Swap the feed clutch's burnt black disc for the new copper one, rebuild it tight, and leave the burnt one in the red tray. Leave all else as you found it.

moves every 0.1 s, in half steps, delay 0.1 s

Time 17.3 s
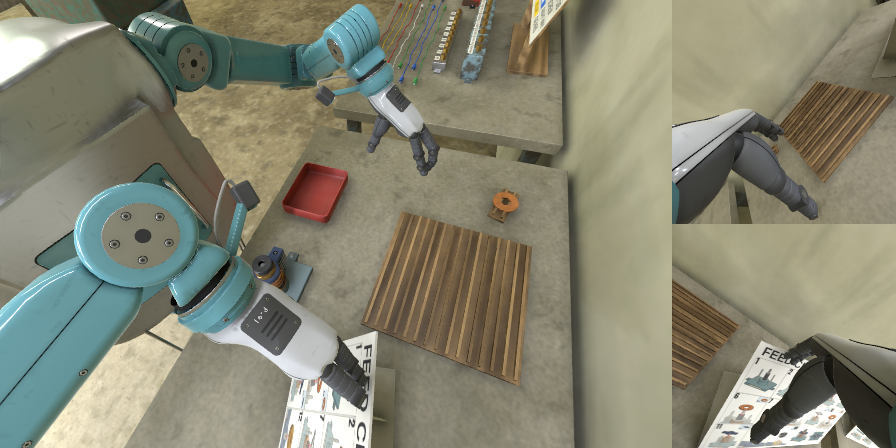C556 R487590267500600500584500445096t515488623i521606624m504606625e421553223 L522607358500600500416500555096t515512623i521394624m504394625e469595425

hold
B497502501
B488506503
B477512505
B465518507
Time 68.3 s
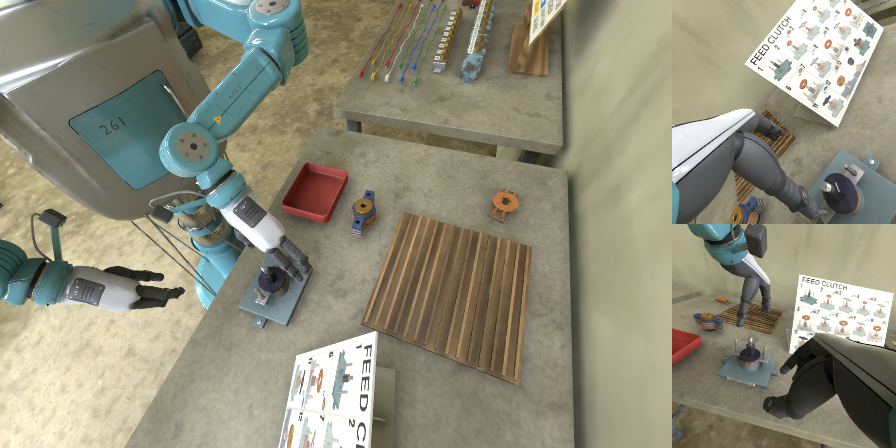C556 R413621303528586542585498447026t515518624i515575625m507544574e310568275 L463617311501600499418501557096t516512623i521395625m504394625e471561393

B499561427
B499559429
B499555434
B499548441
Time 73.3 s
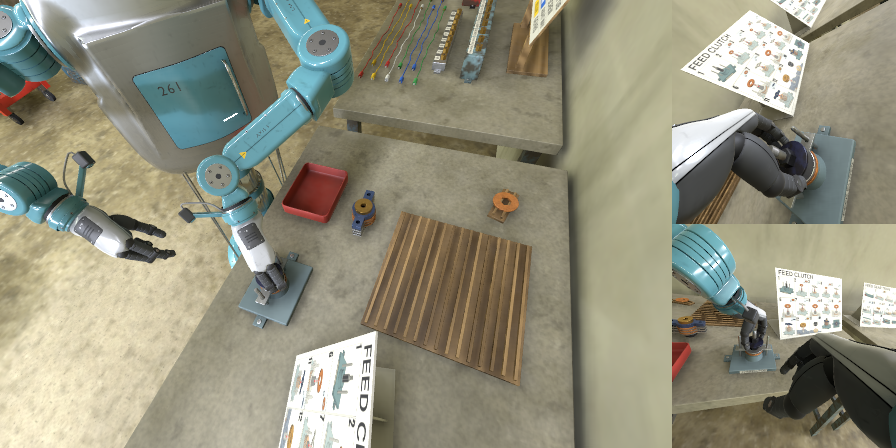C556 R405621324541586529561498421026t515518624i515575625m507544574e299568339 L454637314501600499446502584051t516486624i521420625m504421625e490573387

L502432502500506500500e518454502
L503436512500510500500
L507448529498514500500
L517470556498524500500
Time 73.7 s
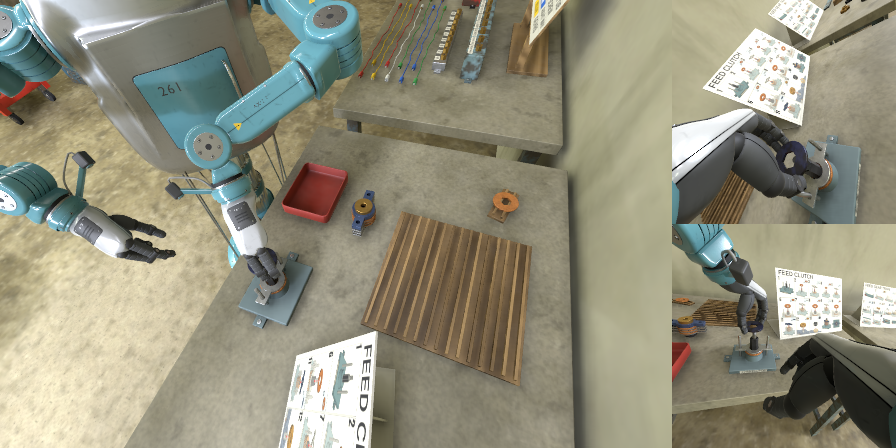C556 R405621323541586529561498421026t515518624i515575625m507544574e299568339 L455624316501600498451502587051t516486624i521420625m504421625e495564388

L527492581498534502500
L532510595498540502500
L533520601500542504500e584498592
L531524603504546504500
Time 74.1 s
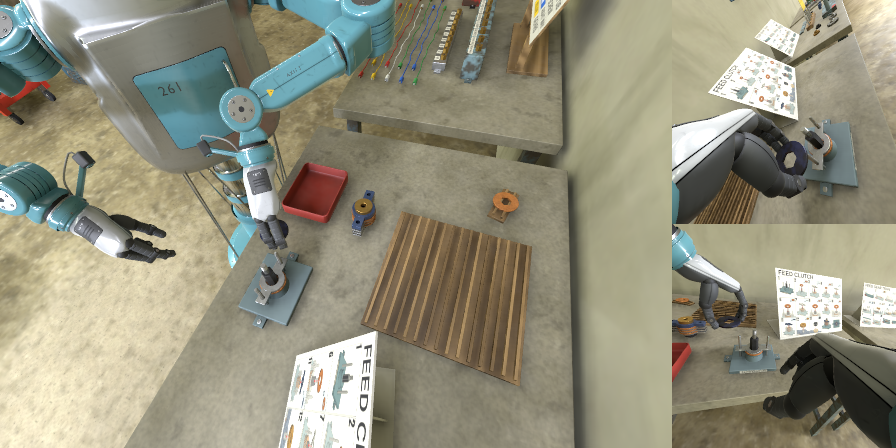C556 R405621324541586529561498421026t515518624i515575625m507544574e299568339 L460622332499600496473504596051t516486624i521420625m504421625e510562400

L531522601508550503500
L531524603508552501500
L533522601506550501500
L533522601504550498500
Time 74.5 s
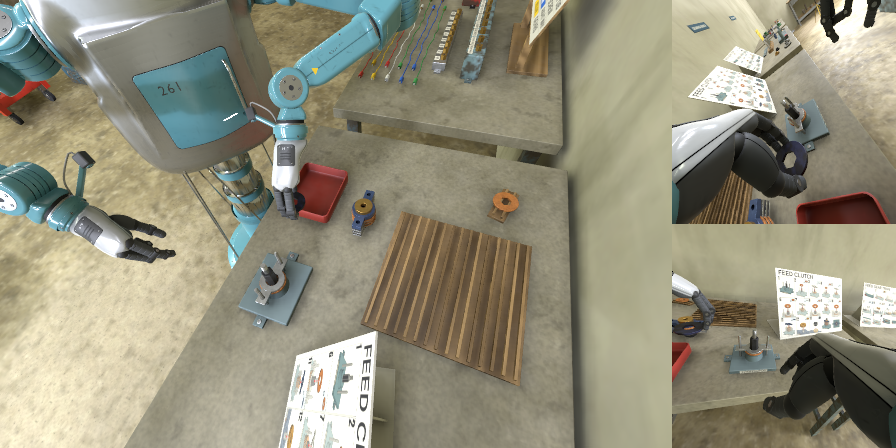C556 R405621324541586530561498421026t515518624i515575625m507544574e299568339 L467627354497600500508500600051t516486624i521420625m504421625e524561421

L531526599500548498500t500478496m501508499e527484603
L525536585500544498500e517488582
L520544564498540498500
L513542537498530496500
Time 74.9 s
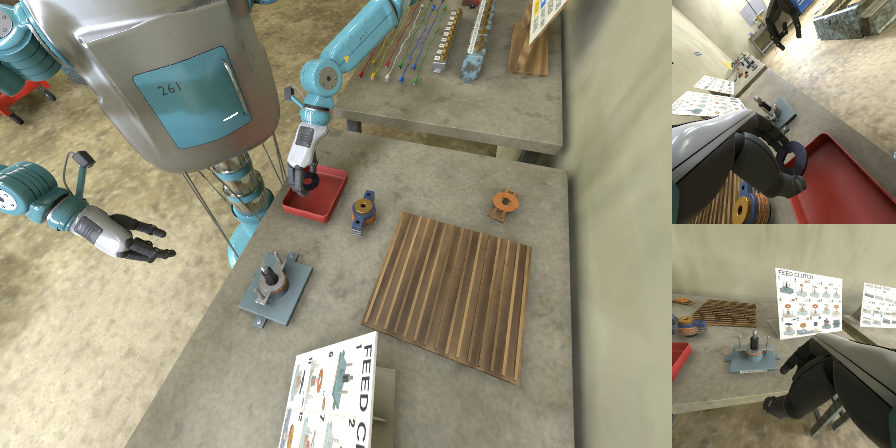C556 R405621324541586529561498421026t515518624i515575625m507544574e299568339 L473633373499600501540500592051t515486624i521420625m504420625e530559442

L508532519500518498500
L503518508
L502506502500502500500
L500500500
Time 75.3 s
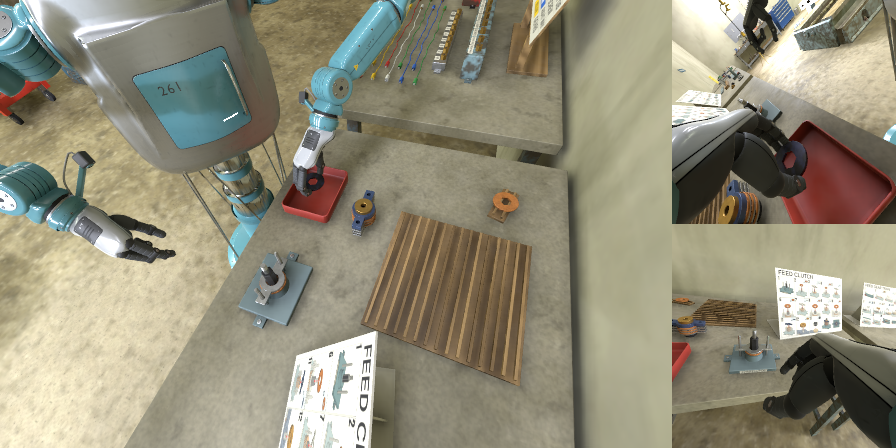C556 R405621323541586529561498420026t515518624i515575625m507544574e299568339 L474639376500600500551500586051t515486624i521420625m504420625e531560446

hold
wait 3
L500508500
L500520500
L500536500
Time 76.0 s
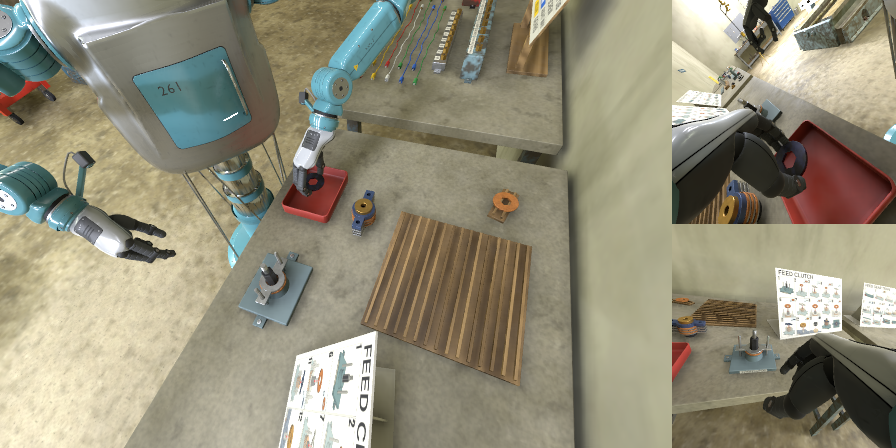C556 R405621324541586529561498421026t515518624i515575625m507544574e299568339 L474640376500600500551500586051t515486624i521420625m504420625e531561446

L500548500
L502550500
L500544500
L500532500
